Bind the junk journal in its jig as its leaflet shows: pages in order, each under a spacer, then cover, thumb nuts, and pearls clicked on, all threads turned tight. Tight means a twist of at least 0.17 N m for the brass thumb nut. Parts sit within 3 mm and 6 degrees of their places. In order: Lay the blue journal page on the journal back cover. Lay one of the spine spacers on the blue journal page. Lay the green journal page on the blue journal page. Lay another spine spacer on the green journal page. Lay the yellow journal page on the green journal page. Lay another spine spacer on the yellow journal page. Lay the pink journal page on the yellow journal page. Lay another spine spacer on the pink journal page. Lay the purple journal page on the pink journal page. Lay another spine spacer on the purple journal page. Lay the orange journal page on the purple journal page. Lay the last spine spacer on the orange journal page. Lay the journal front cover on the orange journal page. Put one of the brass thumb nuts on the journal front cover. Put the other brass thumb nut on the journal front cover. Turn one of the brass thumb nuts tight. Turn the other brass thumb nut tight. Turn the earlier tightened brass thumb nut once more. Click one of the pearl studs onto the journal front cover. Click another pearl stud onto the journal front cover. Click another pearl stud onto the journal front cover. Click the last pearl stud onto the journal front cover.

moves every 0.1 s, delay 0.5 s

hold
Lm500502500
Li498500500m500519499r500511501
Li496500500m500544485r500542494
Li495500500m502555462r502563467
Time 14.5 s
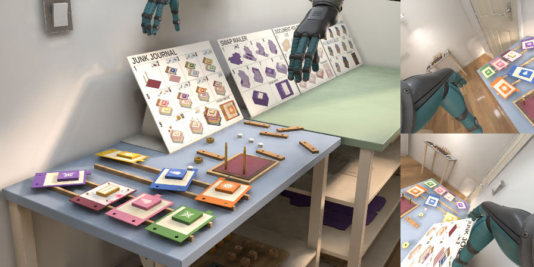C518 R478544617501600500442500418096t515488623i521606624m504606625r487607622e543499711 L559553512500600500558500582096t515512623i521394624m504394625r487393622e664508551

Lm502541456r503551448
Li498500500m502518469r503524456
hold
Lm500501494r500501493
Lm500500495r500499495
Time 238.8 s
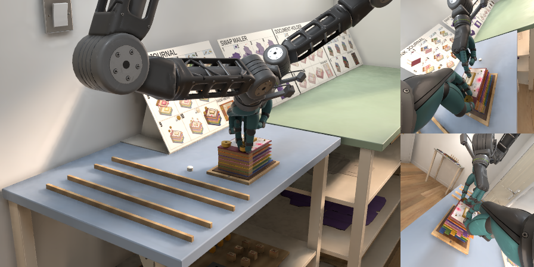C518 R541608567491599487441484421000t533578595i529610621m505540564r490538559e628512610 L530604535500600501515501401015t517468624i524438625m505438625r490457556e465539452

Ri500493502
hold
hold
L498500501500510500500e487497510
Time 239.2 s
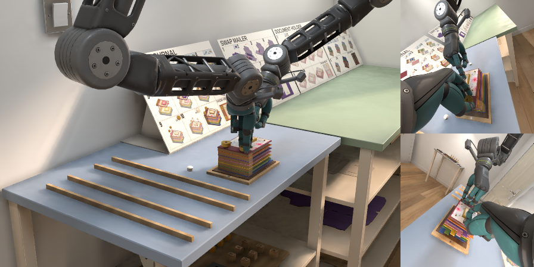C518 R541607567491599487441484421000t533578595i529610622m505540564r490538559e628512610 L530604535500600501492501400015t517468624i524438625m505438625r490457556e457537454

L498500501500519500500
L497500501500523500500
L498500501500521500500
L498500501500514500500
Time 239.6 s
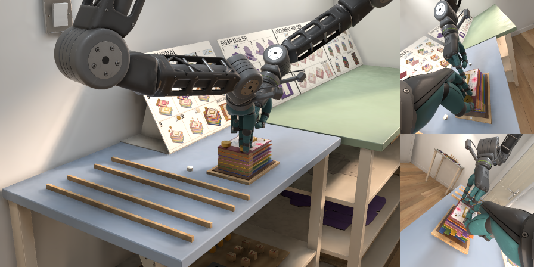C518 R541607567491599487441484421000t533578595i529610621m505540564r490538559e628512610 L530604535500600501492501400015t516468624i524438625m505437625r490457556e457536454

hold
Lt492477490m501513494
hold
Ri499493502
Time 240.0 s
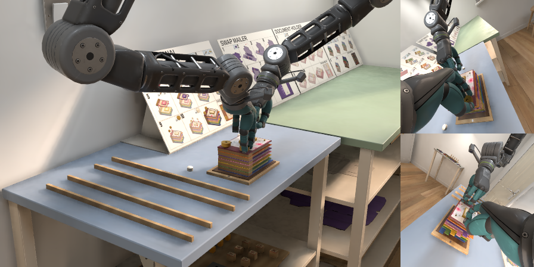C518 R541607567491599487441484421000t533578595i529610621m505540564r490538559e628512610 L530604535500600501468501405015t516468624i524439625m505437625r490457556e450535458

L498500501500502501500
L498500501500510501500
L498500502500518500500
L498500502500522500500
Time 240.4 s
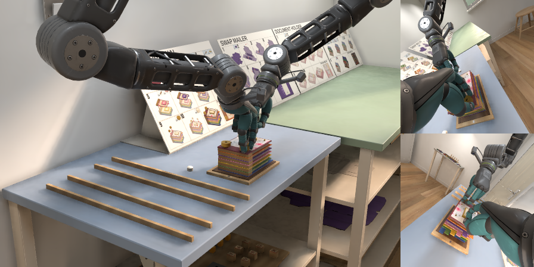C518 R541607567491599487441484421000t533578595i529610621m505540564r490538559e628512610 L530604535501600500461501408015t517468624i524439625m506437625r490457556e447533461

L498500502500520500500
L498500502500513500500
Ri500493503 L498500502500506500500
hold
